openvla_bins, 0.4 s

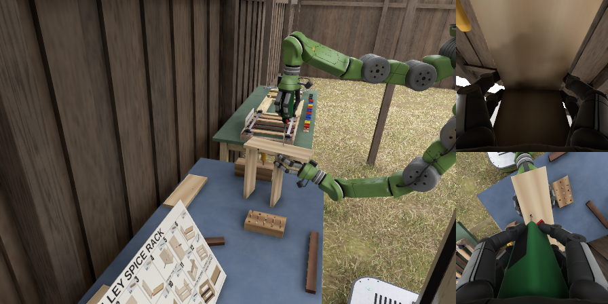R 231 -156 1213, -4 91 42, -66 30 -70, 18, tips 19 -16 145, 18 18 145, -18 18 145, -18 -18 145. L 227 11 1266, -81 -54 22, -47 38 -80, 92, tips 18 55 147, 18 -54 146, -18 -54 146, -18 54 146. Base. Camera 790, 3 -90 -43

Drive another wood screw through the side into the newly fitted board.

128 130 129 128 128 128 6 128 128 128 128 128 128 128 128 128 128 128 128 128 128 128 128 128 128 157 128 128 128 128 127 128 128 128 128 128 127 129 128 128 128
